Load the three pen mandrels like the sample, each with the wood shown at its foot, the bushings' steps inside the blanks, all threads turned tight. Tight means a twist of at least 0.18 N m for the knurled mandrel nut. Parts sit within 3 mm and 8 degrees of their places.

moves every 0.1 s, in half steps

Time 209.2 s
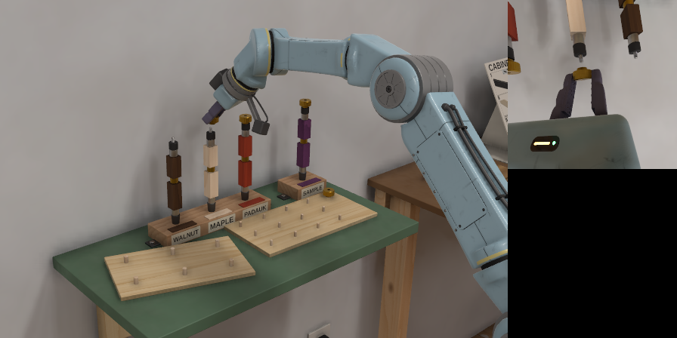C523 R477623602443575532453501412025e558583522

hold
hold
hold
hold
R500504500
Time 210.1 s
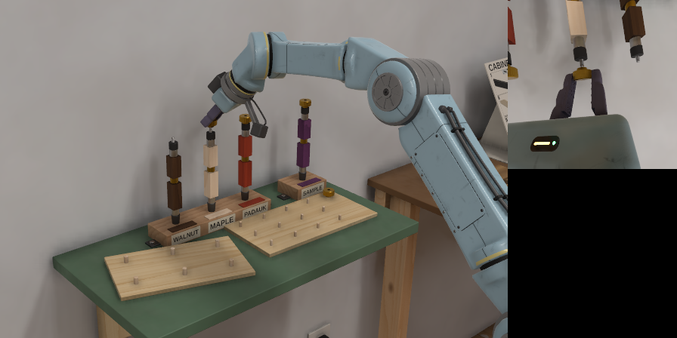C523 R477625602442575532453501412025e557584523

R500512500500504500500
R499510501500516500500
R498504504500528500500
R497502503500532500500
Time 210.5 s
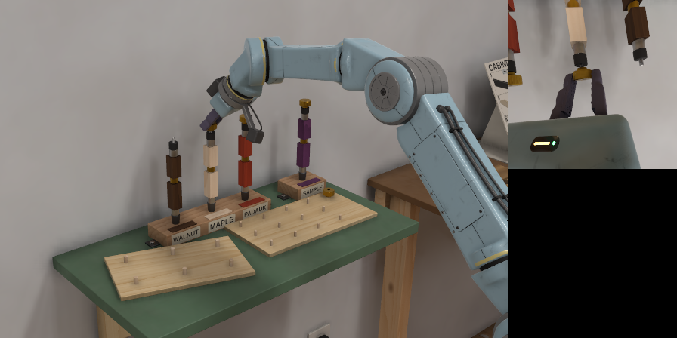C523 R476626602446575538443501418025e555583520

R498502504500534500500
R498498504500532500500
R498494504500532500500
R499494501500520500500
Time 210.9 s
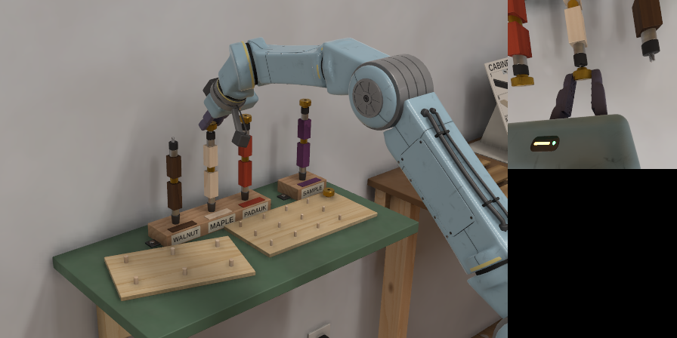C523 R476626603457575550425501434025e548582513

hold
R500494500
hold
R500494500500500500510
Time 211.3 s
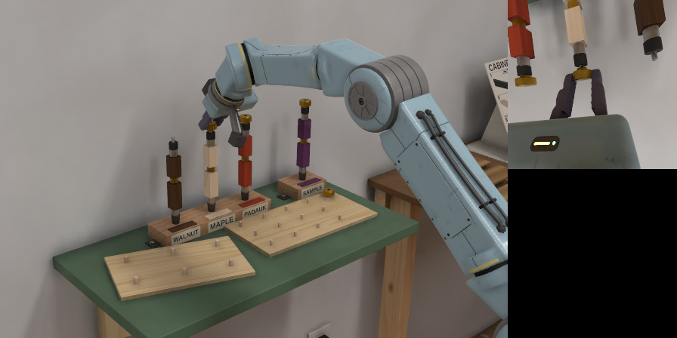C523 R476626603459575551423501436025e547582513

R500496500500500500504
R501502501503500503500
R499510501511500509500
R499508501519500515500
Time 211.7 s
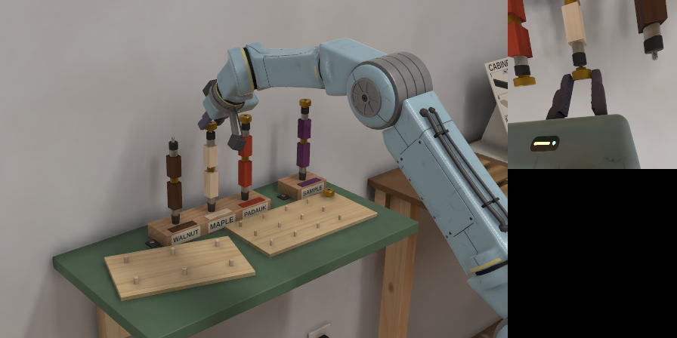C523 R476626603455570555423501436029e548580512

R499504499523500520500
R499500499524500521500
R500500500526500520500
R501498501525500518500
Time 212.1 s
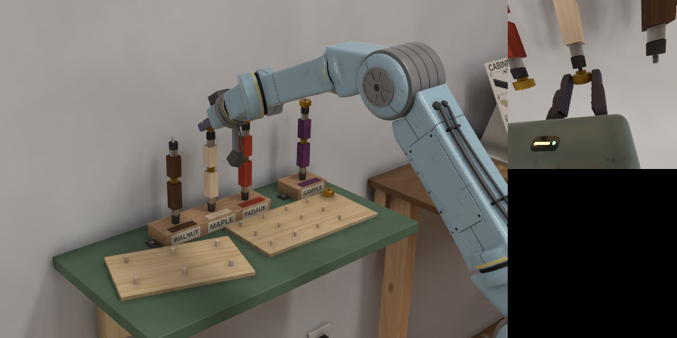C523 R475627603446551567423501436029e551576509

R507500502514500512500
R508502509
R485506535501500501500
R463512558
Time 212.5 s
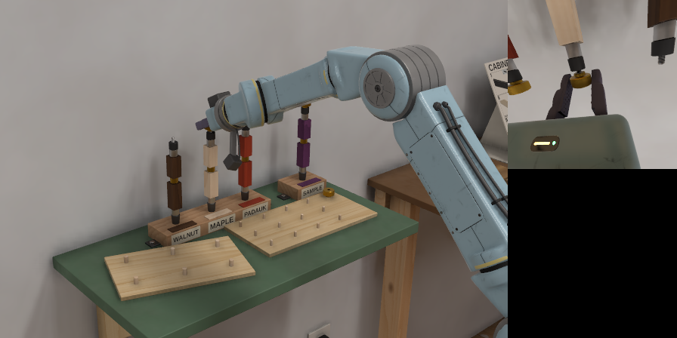C523 R473627607443546568423500436029e552577511

R462512542
R481508503
R512498462
R537488445
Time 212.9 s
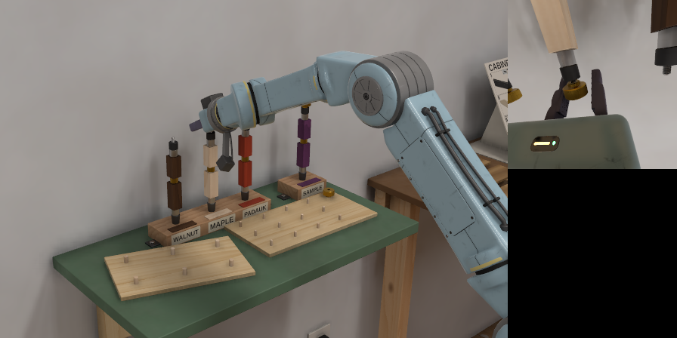C523 R472628606444546569423501436030e549580512

R541490465
R523496501
R489508542
R463512558
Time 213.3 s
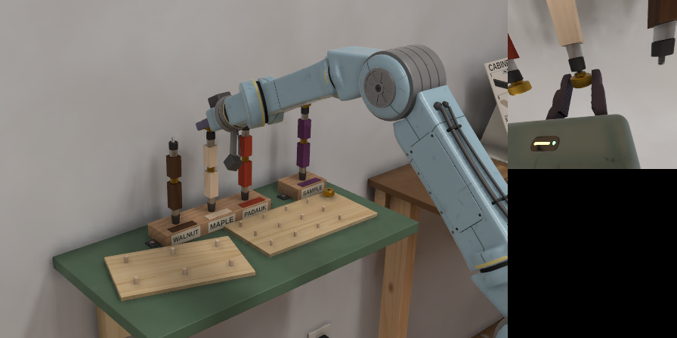C523 R473627607443546568423500436029e552577511

R461512540
R479508503
R512494462
R540488445
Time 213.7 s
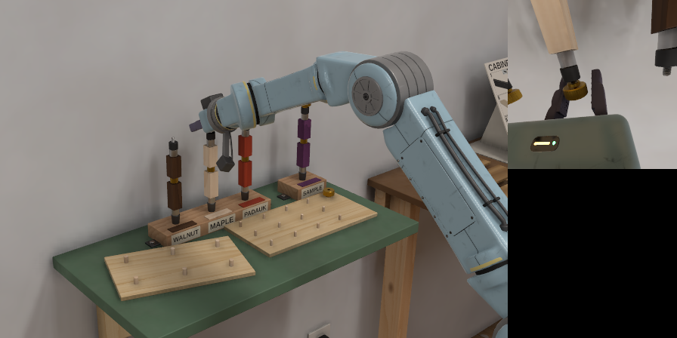C523 R472628606444546569423501436030e549580512

R540488464
R523496501
R489510542
R463512558
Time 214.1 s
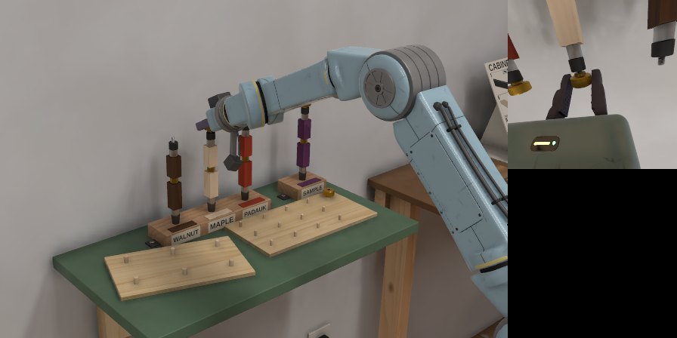C523 R473627607443546568423501436029e552577511

R461512540
R479506503
R512496462
R540488445
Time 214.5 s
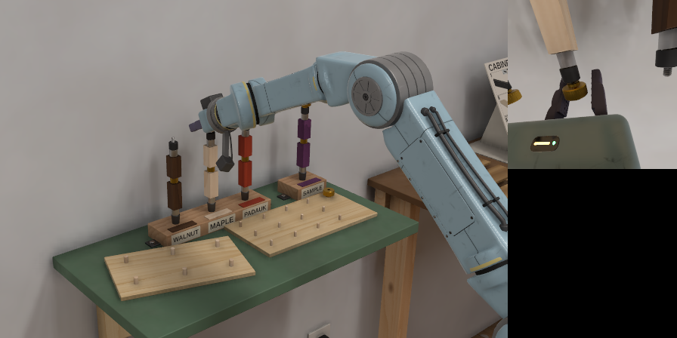C523 R472628606444546569423501436030e548580512

R542490462
R523498501
R489508542
R463510558
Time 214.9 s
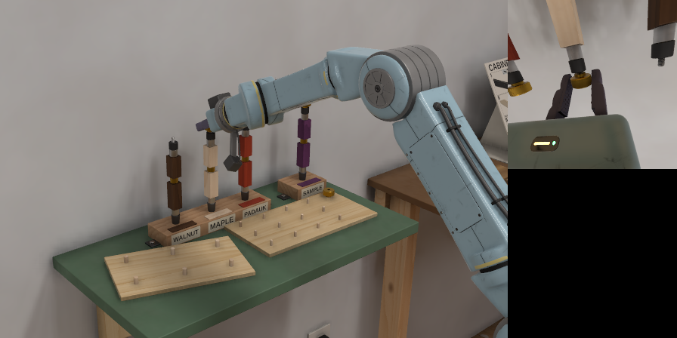C523 R473627607443546568423500436029e552577511

R461512540
R480506502
R512494462
R540488445
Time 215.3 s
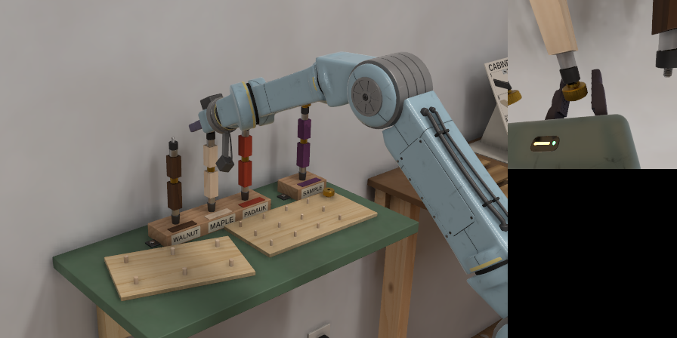C523 R472628606444546569423501436030e548580512

R542488462
R524496500
R491510541
R463514558
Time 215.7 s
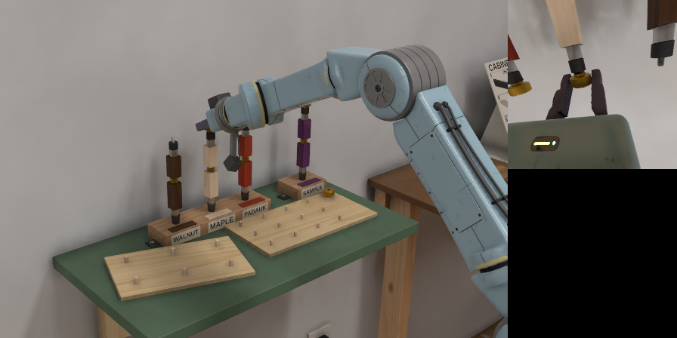C523 R473627607443546568423500436029e552577511

R462512542
R479506503
R512494462
R540488445
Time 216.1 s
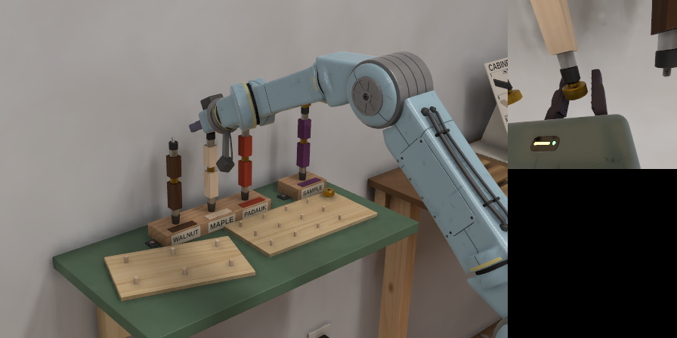C523 R472628606444546569423501436030e548580512

R540490464
R524496500
R489510542
R463512558
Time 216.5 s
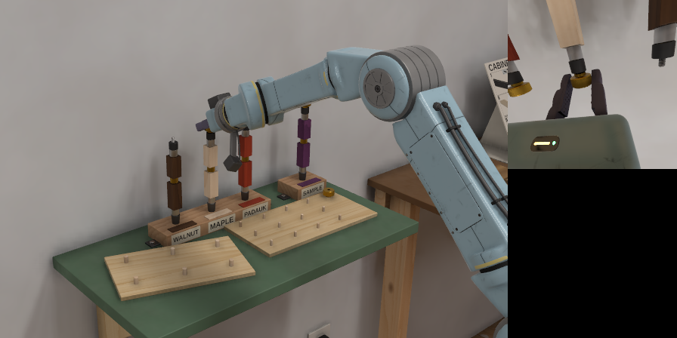C523 R473628607443546568423500436029e552578511

R463512539
R479506503
R510494461
R538488444
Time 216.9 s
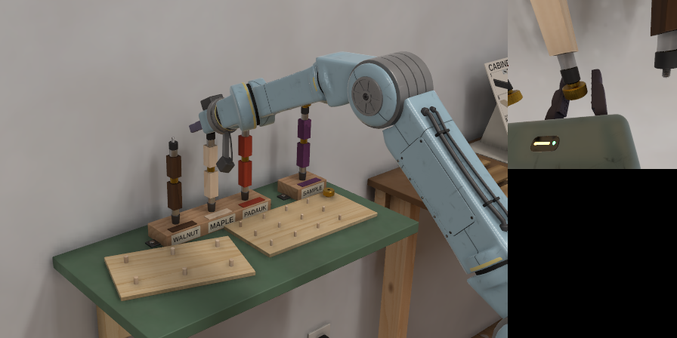C523 R472629606444546569423501436030e548580512

R531488456
R509494481
hold
hold
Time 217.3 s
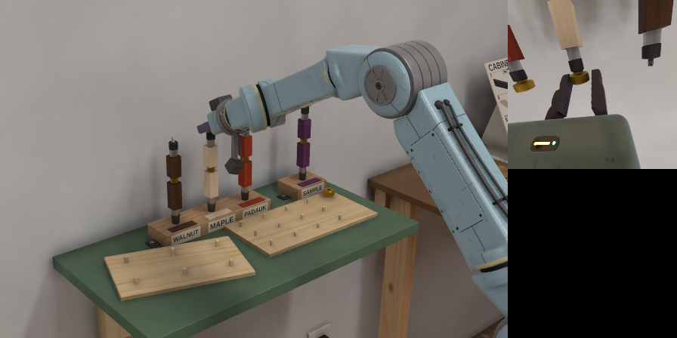C523 R475627602444546569423501436030e552575508

R507502505
R510502518
R488506540
R462510556
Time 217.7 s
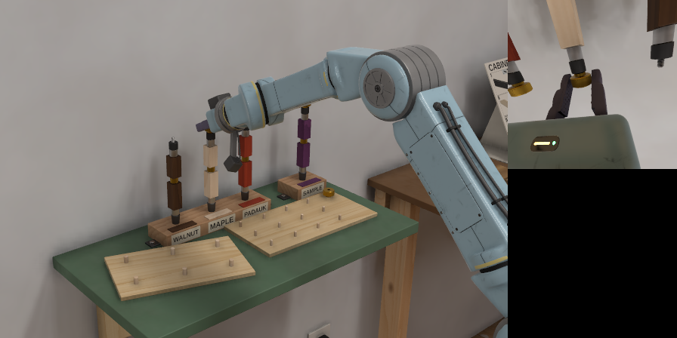C523 R473628607443546568423501436029e552577511

R460512542
R479506503
R510496461
R540488445
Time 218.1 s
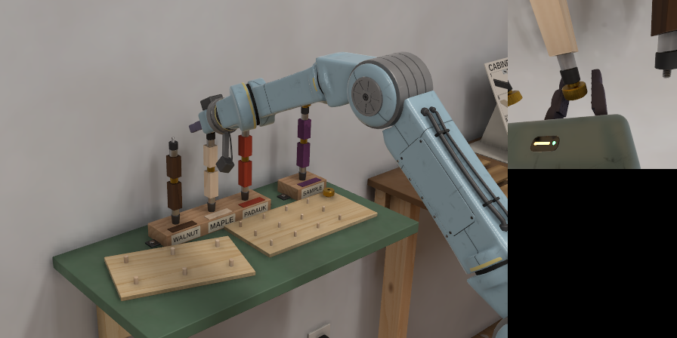C523 R472629606444546569423501436030e548580512

R542490462
R524496500
R490508539
R463512558
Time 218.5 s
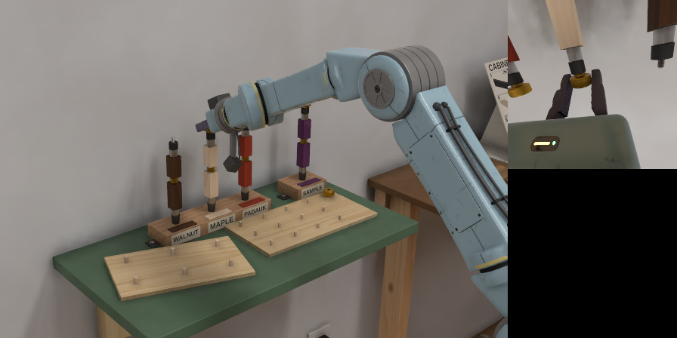C523 R473628607443546568423501436029e552578511

R463512539
R479506503
R510494464
R540488445
